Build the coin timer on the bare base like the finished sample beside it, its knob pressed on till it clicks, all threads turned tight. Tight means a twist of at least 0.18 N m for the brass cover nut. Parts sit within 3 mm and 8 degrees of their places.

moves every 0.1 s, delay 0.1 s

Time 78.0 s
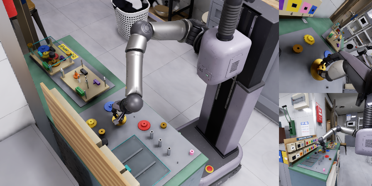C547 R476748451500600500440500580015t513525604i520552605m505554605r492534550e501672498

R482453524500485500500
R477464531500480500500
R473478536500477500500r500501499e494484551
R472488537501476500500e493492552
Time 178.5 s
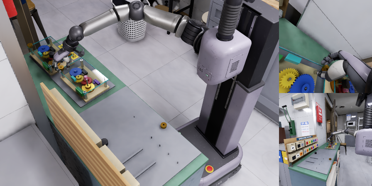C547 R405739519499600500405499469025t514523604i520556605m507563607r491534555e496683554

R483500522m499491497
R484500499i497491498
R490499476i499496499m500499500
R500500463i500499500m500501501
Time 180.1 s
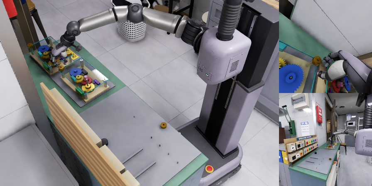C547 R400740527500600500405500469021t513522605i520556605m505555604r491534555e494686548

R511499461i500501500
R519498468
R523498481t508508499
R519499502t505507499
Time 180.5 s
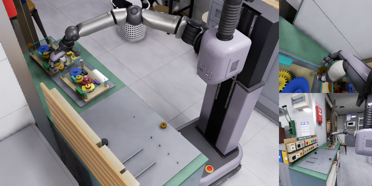C547 R402740517500600500405500469027t510516605i520556605m506556605r491534555e494684547

R509500522t501502500
R499499533t499500500
R493499539
R488500536
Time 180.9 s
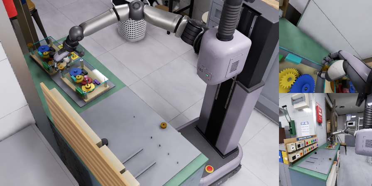C547 R405740519499600499405499469024t513523605i520557605m507562607r491534555e496682553

R483500522m498491497
R484500499i498491499m499496499
R490499475i499496499m500499500
R500500463i500499500m500501500
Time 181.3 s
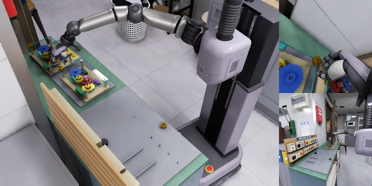C547 R401740528500600500405500469021t513522604i520557605m505555605r491534555e495686550

R511500462
R519498468t504503500m500501500
R524498481t508508500e509486521
R519499501t506508499e510490524
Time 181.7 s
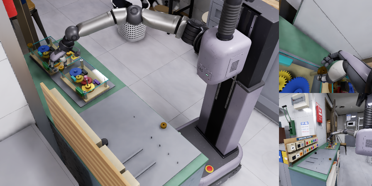C547 R402740517500600500405500469028t509516605i520556605m505556605r491534555e494683547

R509499522t501502500e508500523
R499499533
R493500539
R493501538m499493498
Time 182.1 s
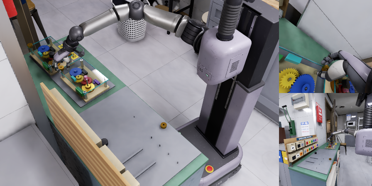C547 R405740519499600500405499469024t513522605i520556605m506563607r491534555e496682553

R497500529m499491498
Ri497490498
Rm500499500
Ri500499500m500501501
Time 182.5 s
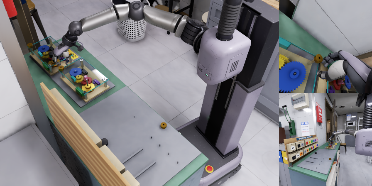C547 R404740529500600500405500469022t513522605i520557605m505555605r491534555e497684555

hold
Rm500501500
R496499498
R486499493
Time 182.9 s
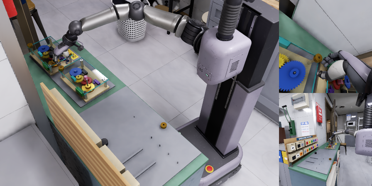C547 R404740529500600500405500469022t513522605i520556605m505556606r491534555e497684555

R484500483
R490500471
R501500463
R512499461
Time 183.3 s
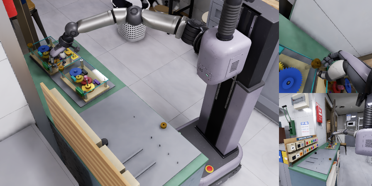C547 R399740524500600500405500469022t511522605i520556605m505556605r491534555e493686546

R519498467
R524498479t509507500
R519499501t507508499
R510499522t502502499
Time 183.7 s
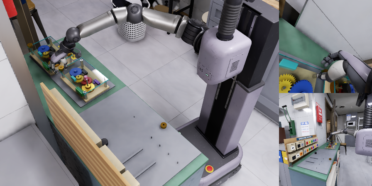C547 R403740515500600500405500469024t512520605i520556605m505556605r491534555e494682548

R499499534t499500500
R493499539
R488501536m499493498
R483501522m499491498
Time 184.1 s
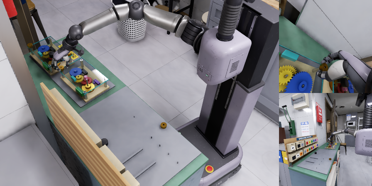C547 R404740521499600499405499468027t513522605i521560606m506564607r491534555e496682553

R484500499i498491498m500497499
R490499475i499496499
R500499463i500499500m500501501
R511499462i500501501e499491495
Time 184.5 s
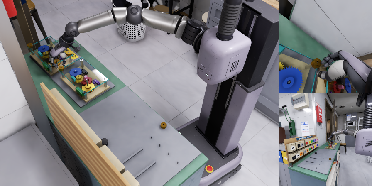C547 R400740525500600500405500469021t513522605i520556605m505556605r491534555e494685548

R518498468i500501500m500501500e504487507
R523498481t508508499e508484518
R519499502t506508499e510489524
R510499521t502502499e508499523
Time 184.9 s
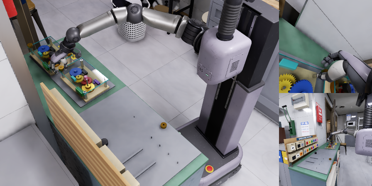C547 R403740515500600500405500469024t512520605i520556605m505557605r491534555e494682548

R500499533t499500500
R493499539
R487500536m498493498
R482501522m499491498
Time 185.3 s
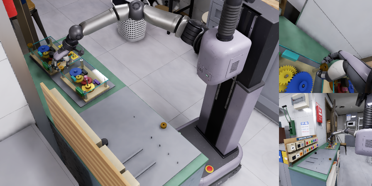C547 R404740521499600499405499468027t513522604i521560606m506564607r491534555e496682553

R484500499i498491499
R490499475m500500501
R501500463i500499500
R511499462i500501500
